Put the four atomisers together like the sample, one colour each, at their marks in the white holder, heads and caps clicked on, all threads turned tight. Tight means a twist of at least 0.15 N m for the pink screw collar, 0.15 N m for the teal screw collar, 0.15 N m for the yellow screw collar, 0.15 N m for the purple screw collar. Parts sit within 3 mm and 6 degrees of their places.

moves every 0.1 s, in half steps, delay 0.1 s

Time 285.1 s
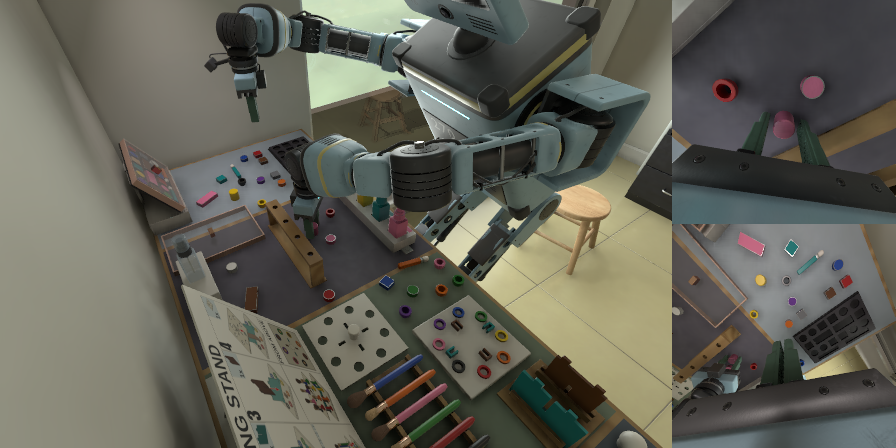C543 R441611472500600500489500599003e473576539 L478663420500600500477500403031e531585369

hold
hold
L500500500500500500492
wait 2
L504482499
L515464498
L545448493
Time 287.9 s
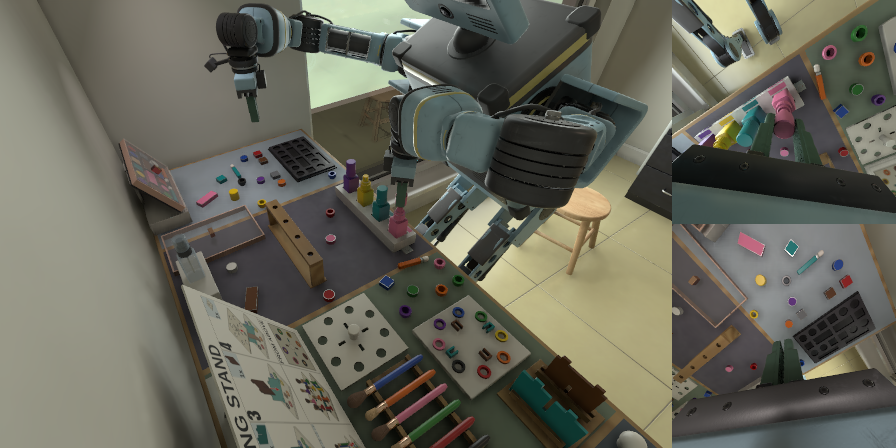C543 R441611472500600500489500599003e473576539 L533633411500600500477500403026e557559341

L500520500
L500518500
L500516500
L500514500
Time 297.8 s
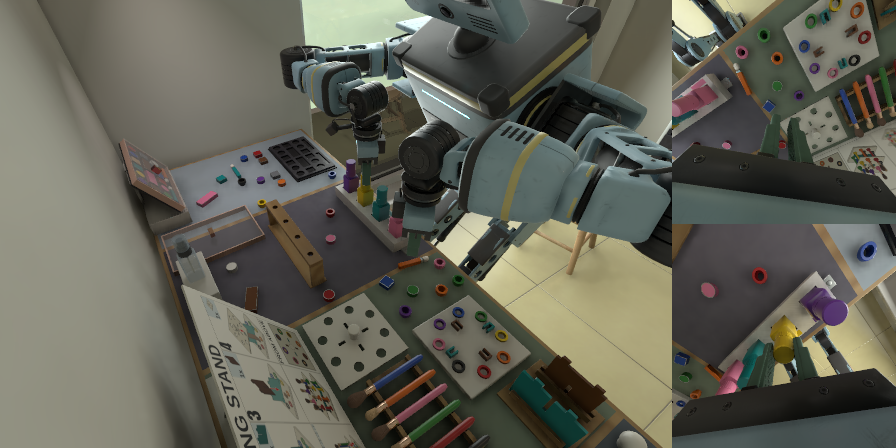C543 R514640443500600500498500600026e469588505 L532625366500600500476500403012e594566321

R498508499500500500508
hold
hold
R502496501
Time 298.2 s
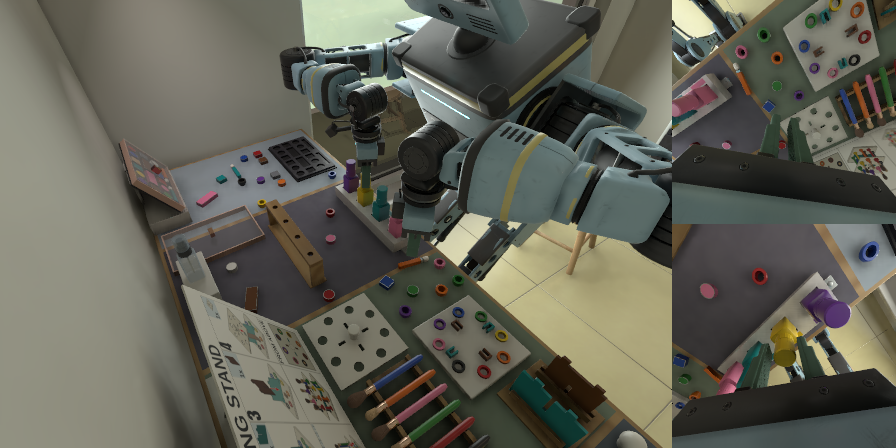C543 R514641442500600500498500600036e469589506 L532625366500600500476500403012e594566321

R502484501
R500470500
R500464500
R502466501
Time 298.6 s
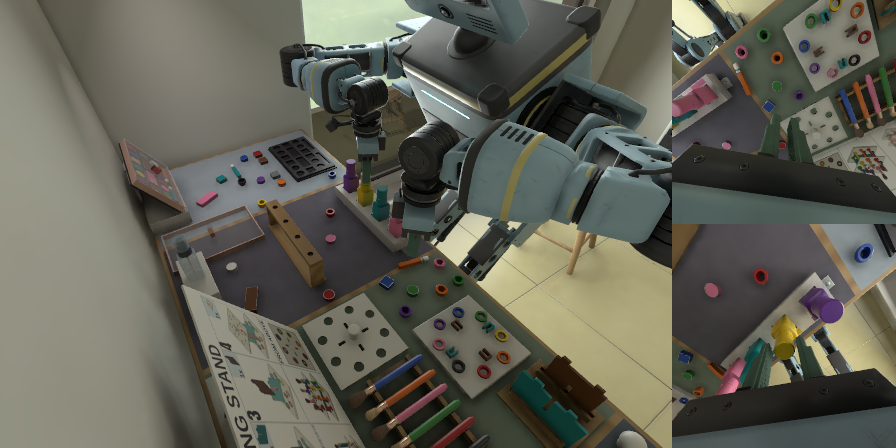C543 R514637442500600500498500600034e469587506 L532625366500600500476500403012e594566321

R502478501
hold
hold
R500502500500500500478
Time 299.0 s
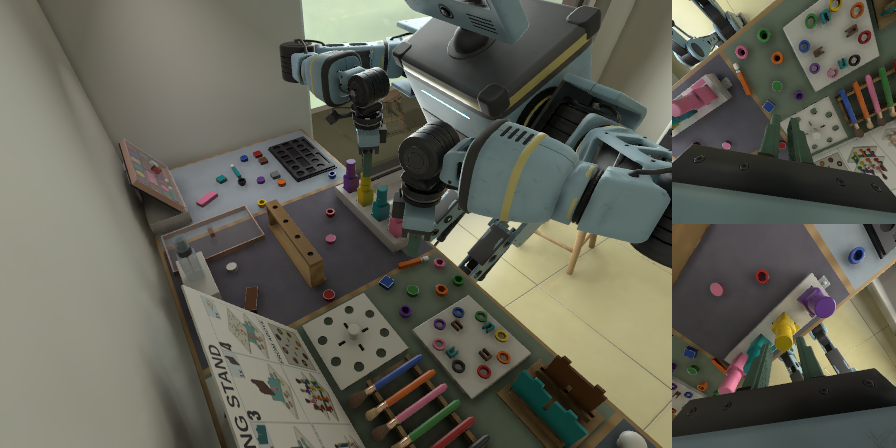C543 R514633443500600500498500600034e469584505 L532625366500600500476500403012e594566321

hold
R500500500
hold
hold
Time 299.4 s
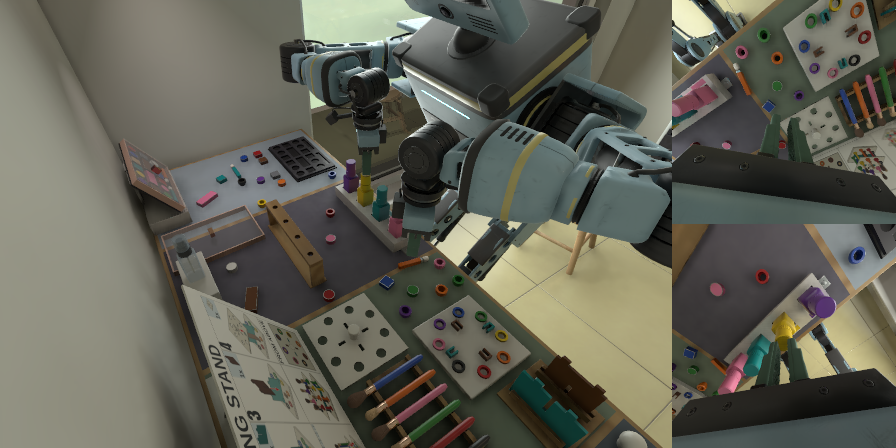C543 R514633443500600500498500600012e469584505 L532625366500600500476500403012e594566321

R500508500
R500516500
R500520500
R500520500
R500526500
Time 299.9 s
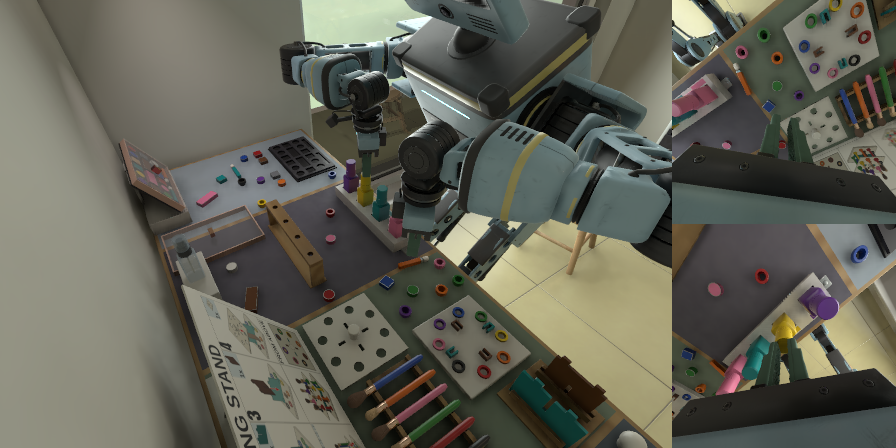C543 R514635442500600500498500600012e469585505 L532625366500600500476500403012e594566321

R498534499
R498536499
hold
hold
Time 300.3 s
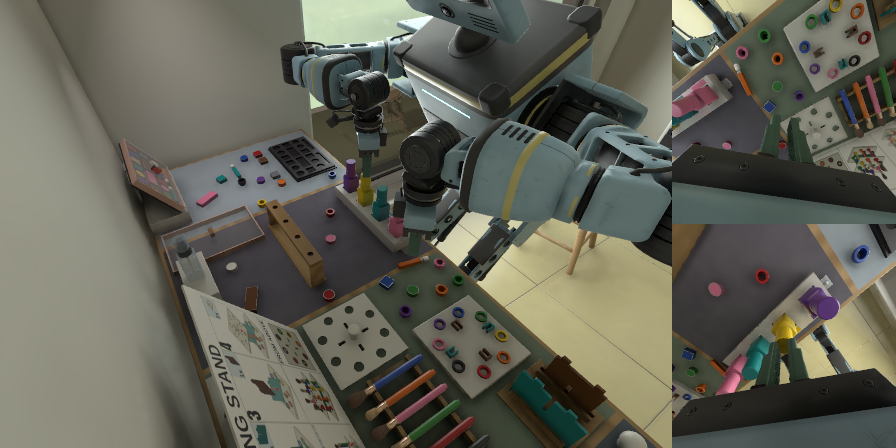C543 R514635442500600499498501600012e469586505 L532625366500600500476500403012e594566321

R500522500 L498500499500500500528
R500504500502500501540
R500468500500500500540e500476500
R500430500500500500540e502450501 L499500498
R500408500500500500529
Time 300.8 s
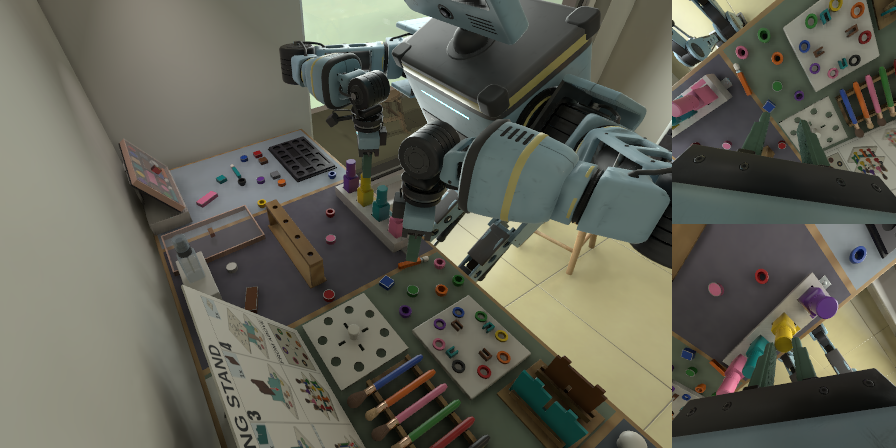C543 R514633442500600500498500600030e469584505 L532625366500600500476500403040e594567321

R500408500 L500500500
R500432500
R500456500
R500480500
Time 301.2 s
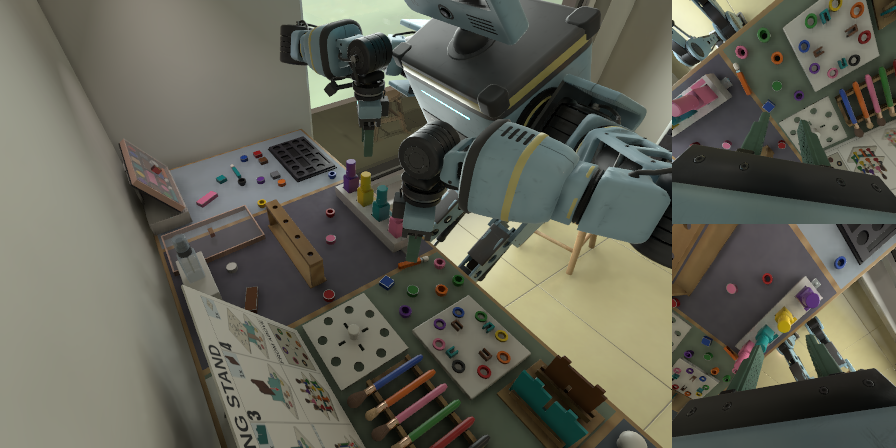C543 R514615442500600500498500600059e470573505 L532625366500600500476500403040e594567321

R500494500
hold
hold
hold
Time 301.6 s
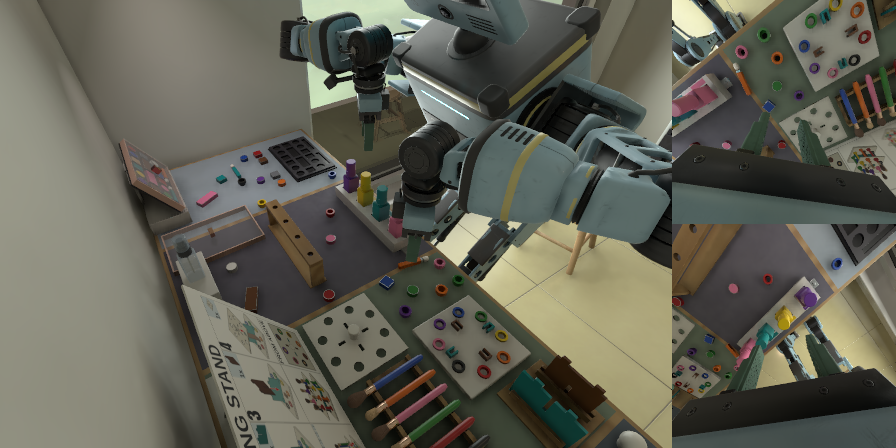C543 R514612442500600500498500600059e471571505 L532625366500600500476500403040e594567321

hold
hold
hold
hold
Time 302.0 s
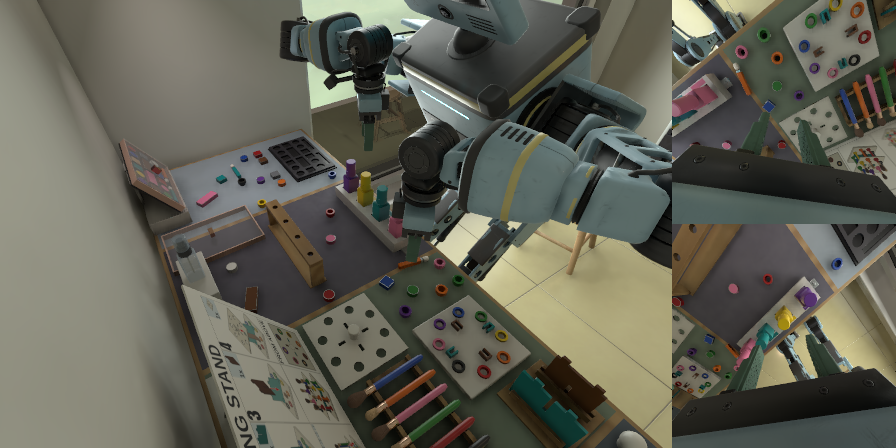C543 R514612442500600500498500600059e471571505 L532625366500600500476500403040e594567321

hold
hold
hold
hold
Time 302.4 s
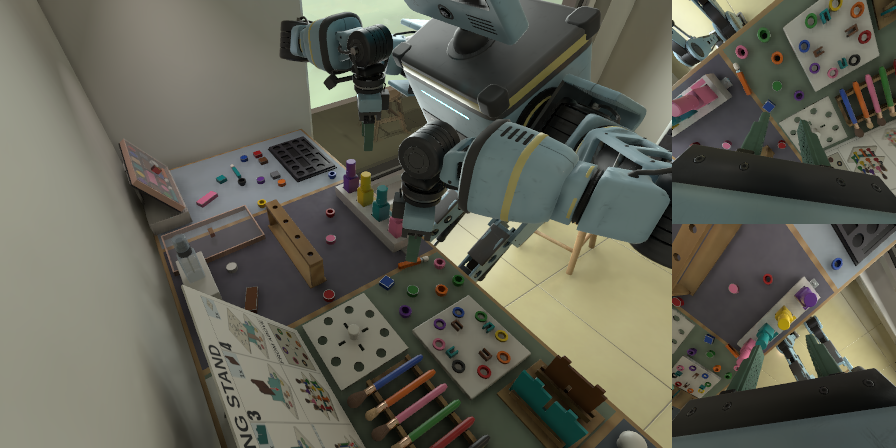C543 R514612442500600500498500600059e471571505 L532625366500600500476500403040e594567321

done
